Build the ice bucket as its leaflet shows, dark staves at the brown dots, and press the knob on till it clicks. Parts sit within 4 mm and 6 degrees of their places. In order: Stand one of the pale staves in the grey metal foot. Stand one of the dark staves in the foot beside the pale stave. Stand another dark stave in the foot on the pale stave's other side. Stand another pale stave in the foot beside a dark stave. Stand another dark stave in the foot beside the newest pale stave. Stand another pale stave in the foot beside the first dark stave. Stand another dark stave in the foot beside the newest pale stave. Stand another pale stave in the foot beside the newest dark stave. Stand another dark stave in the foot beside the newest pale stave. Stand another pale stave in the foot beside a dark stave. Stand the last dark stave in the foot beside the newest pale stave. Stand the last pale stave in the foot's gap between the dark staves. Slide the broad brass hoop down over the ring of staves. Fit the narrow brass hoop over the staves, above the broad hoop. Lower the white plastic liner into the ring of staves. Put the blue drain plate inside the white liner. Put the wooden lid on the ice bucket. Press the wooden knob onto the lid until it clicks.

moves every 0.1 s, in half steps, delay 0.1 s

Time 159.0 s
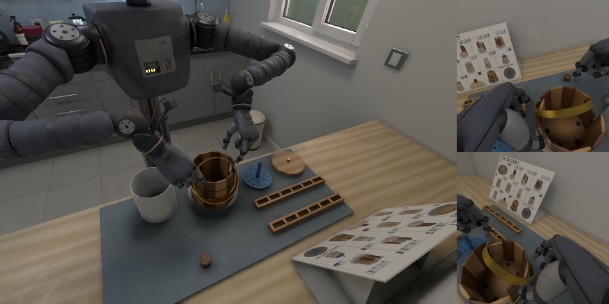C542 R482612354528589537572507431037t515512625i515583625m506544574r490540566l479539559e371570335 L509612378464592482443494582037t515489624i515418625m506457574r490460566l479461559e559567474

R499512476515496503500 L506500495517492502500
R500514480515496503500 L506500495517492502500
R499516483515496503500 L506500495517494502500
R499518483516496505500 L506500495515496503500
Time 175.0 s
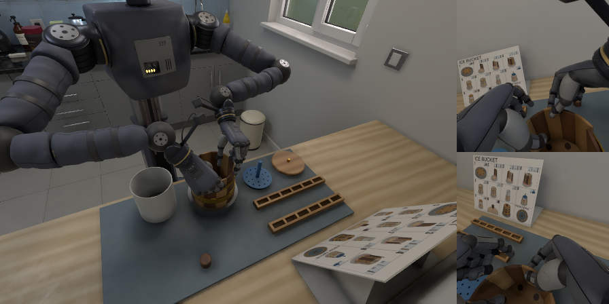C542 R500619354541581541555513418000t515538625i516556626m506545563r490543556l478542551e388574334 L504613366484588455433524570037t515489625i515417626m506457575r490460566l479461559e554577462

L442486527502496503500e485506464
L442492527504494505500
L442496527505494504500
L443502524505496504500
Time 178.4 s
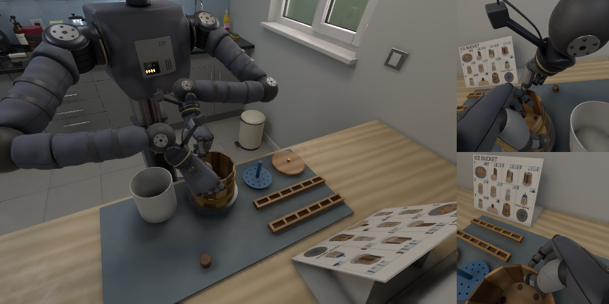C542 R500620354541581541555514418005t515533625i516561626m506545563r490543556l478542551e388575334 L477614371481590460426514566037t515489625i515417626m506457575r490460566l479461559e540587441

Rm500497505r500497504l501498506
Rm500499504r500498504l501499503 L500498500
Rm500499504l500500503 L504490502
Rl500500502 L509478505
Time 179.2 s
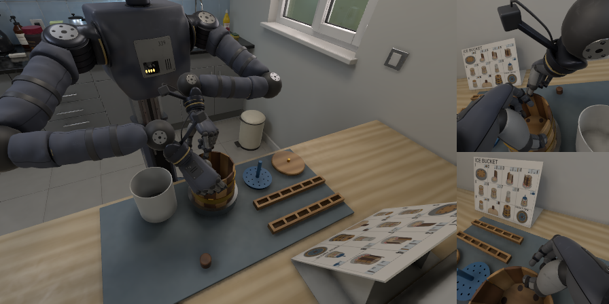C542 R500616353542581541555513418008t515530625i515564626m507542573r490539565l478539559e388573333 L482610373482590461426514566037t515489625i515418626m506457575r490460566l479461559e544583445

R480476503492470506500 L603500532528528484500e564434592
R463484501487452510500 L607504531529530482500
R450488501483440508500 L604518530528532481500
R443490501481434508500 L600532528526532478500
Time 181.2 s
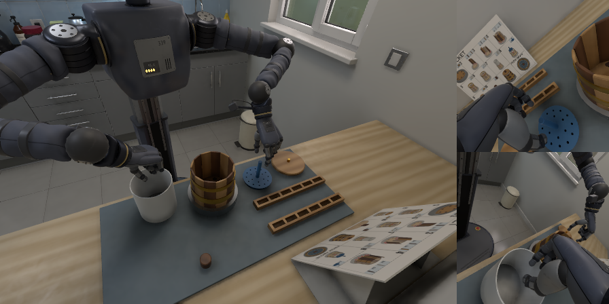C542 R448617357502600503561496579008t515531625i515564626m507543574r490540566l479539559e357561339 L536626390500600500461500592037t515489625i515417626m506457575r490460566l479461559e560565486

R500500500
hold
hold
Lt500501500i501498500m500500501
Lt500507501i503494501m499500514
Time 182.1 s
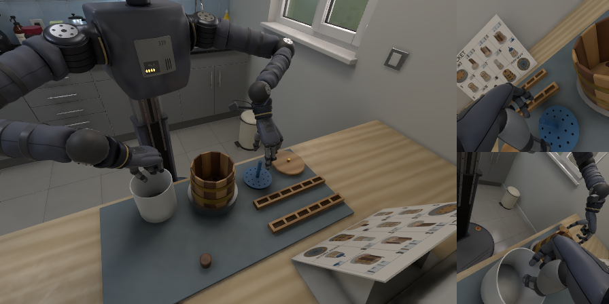C542 R448617357502600503560496580008t515531625i515564626m507543574r490540566l479539559e357561339 L536626390500600500461500592074t515504625i521400626m504429620r490460566l479461559e560565486

Lt500506499
Lm500492499
hold
Rt500496500i500505500m499501502 Lm500499500
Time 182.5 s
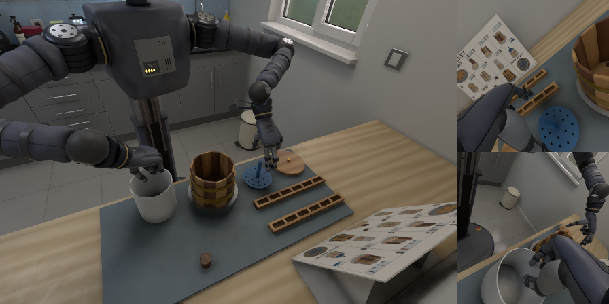C542 R448617357502600503561496580008t515531625i515564626m507543574r490540566l479539559e357561339 L536626390500600500461500592096t515512623i523395624m506394625r490460566l479461559e560565486

Rt499478502i499525499m499507517r500499506l500499503
Rt499456497i499543494m497534538r498514535l500500519
Rt500444486i504555484m496564537r495552548l496526543
Rt499455482i507543482m497572518r495586531l490567535
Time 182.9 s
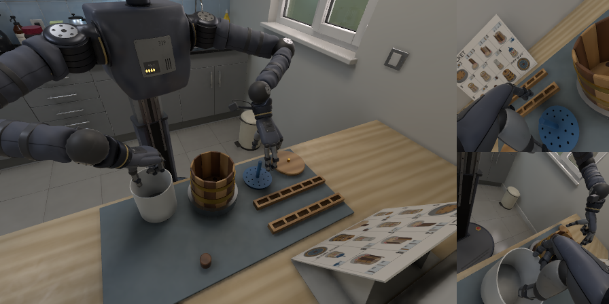C542 R448617357502600503560496580062t514501626i514596623m504560604r489543588l479537571e357561339 L536626390500600500461500592096t516512623i523395624m506394625r490460566l479461559e560565486

Rt499474484m501550499r500572507l491580507
Rt501490492m502524495l493560483
Rt501496496m502513495r502516492l500524484
Rl501507492
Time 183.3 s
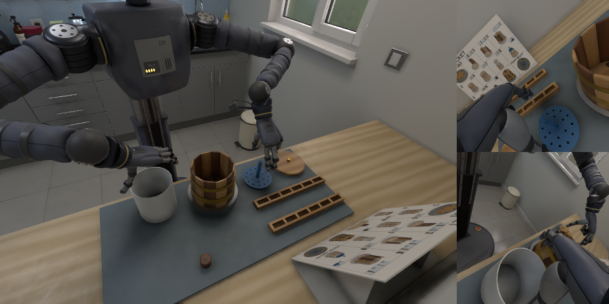C542 R448617357502600503560496580096t515465608i521630607m504624612r488624608l469620589e357561339 L536626390500600500461500592096t516512623i523395624m506394625r490460566l479461559e560565486

Rm500505497l500504495
R500504500t500504503i500495504m500495504r500495504l501499502
R500520500t500505505i500494505l501498503
R501536502m500495504
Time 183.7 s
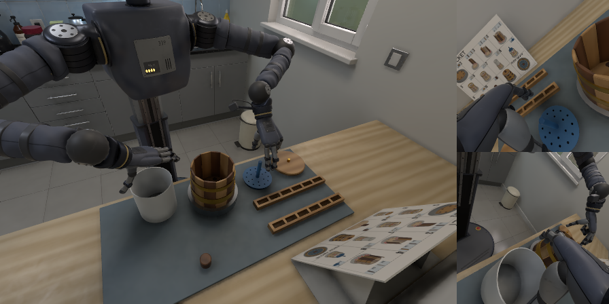C542 R448618357502600503561496580096t515466608i521627609m504627611r488628607l470623586e357561339 L536626390500600500461500592096t516512623i523395624m506394625r490460566l479461559e560565486

R500540500t500501501i500499501m500500499
R500536500t500505503i500496502m500499501l500499501
R500520500t500501500i500499500m499500500
Rt500504502i500496502m500498502
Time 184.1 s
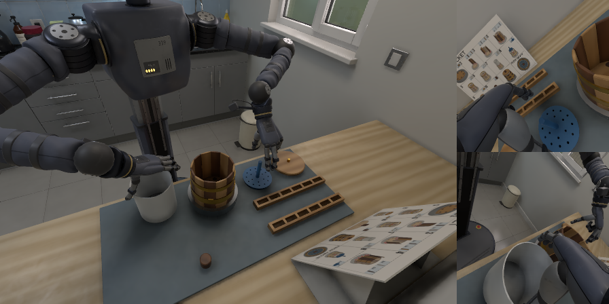C542 R448626357502600504561496579096t515470612i521623613m504625613r488625609l471620589e358564339 L536626390500600500461500592096t516512623i523395624m506394625r490460566l479461559e560565486

R500500500t500498499i500502499m500500501
Rt500498499i500494505m500492506r500492506l501493506
Ri500491507m500488508r500489509l501490509
Ri500489508m500487508r500489508l501491508
Ri500488507m500488506r500488507l501490508
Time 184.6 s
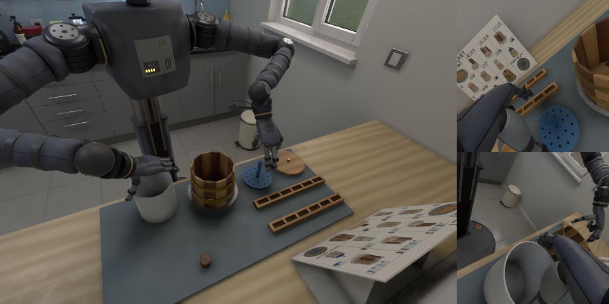C542 R448626357502600503561496580096t515469611i521618617m504618619r488619615l471614594e358564339 L536626390500600500461500592096t516512623i523395624m506394625r490460566l479461559e560565486

Ri500488506m500488504r500486504l501490507
R500500500t500501501i500498501m500501500r500494503l500495504
Rt500507505i500497501m500502499
Rt501513507i500495501m500502499
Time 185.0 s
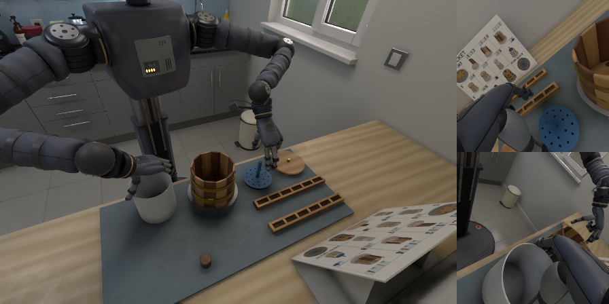C542 R448626358502600503560496580096t515468611i521609623m504606624r488604621l472603603e358564339 L536626390500600500461500592096t516512623i523395624m506394625r490460566l479461559e560565486

R499490498t500507504i500496501 Lt499486502i500508501m500508500
R501470502t500501500 Lt499482502i500512501m500512500
R507442502t499499499i499493502 Lt500484501i500513500m500512500
R511416504i499492502m500498500 Lt500488500i500511500m500512500
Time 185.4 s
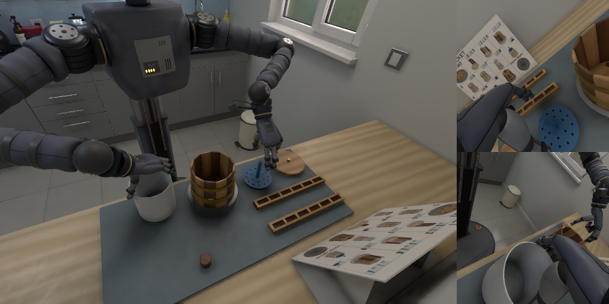C542 R448623357502600503560496580096t516475615i522611621m504610623r488606622l472603603e358563339 L536626390500600500461500592085t515502624i523402626m506401625r490460566l479461559e560565486

R514402505t499506503i499489504m500494502r500497500l500499501e508468491 Lt500488500i500511500m500512500
R516398505e514468489 Lt500486500i500512500m500512500
R524398504t499507504i500489505e525472486 Lt500487500i500511500m500512500
R533400507e539470482 Lt500490500i500512500m500512500
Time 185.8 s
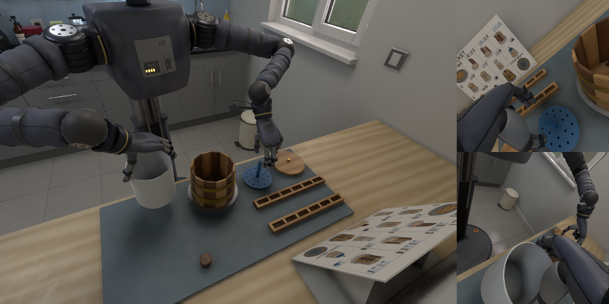C542 R451604358503600503561496580096t515474615i521610622m504608624r488604622l472602604e359557337 L536626390500600500461500592054t515486625i523417626m506416625r490460566l479461559e560565486

R547412512t499508503i499486504m500494501r500498500e554470478 Lt500492500i500512500m500512500
R565426518 Lt500500499i500501500m500501500
R581446523t499510504i499485504m501494501r500497501 Lt501492498i500504499m500504499r500500499l500500499
R592466527 Lt500501500i500501500m500501500r500500501l501500500
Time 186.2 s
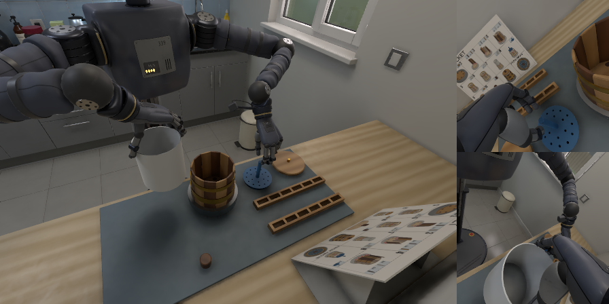C542 R461584360502600503560496580096t516474615i521609623m504608624r488604622l472601604e371551333 L536626390500600500461500592031t515475624i523430626m506429625r490460566l479461559e560565486

R597484531t498511505i499485505m501493501r500496501 Lt500493499i500507499m500506499r500500499l500500499
R600496531e599492494 Lt501488497i499508498m500508498r500500497l500500497
R590506529t498509504i499483505r501497501e590492501 Lt500501500i500501500m500501500r500499500l500500501
R575514525 Lt500496500i500502500m500503500r500499500l501500500
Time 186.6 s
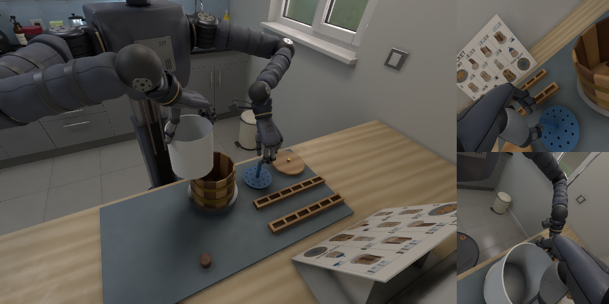C542 R482580367502600504560496580096t516475616i522611622m504608625r487604622l472601604e393549330 L536626390500600500461500592020t515469623i523435624m506433624r490460565l479461558e560565486

R551516516 Lt499508502i501496501m500497501r500500502l500500502
R523512507t498508503i498483505 Lt500497500i500501500m500502500l501500500
R506506501 Lt500505501i500498501m500499501l500500501
hold
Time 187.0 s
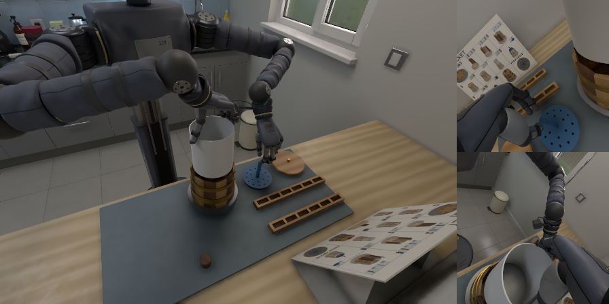C542 R494583371502600503560496580096t515475616i522610623m504608625r488604622l472602604e405550331 L536626390499600500461500592021t515470624i523434625m506433625r490460565l479461559e560565486

hold
hold
hold
R501502502504500502500
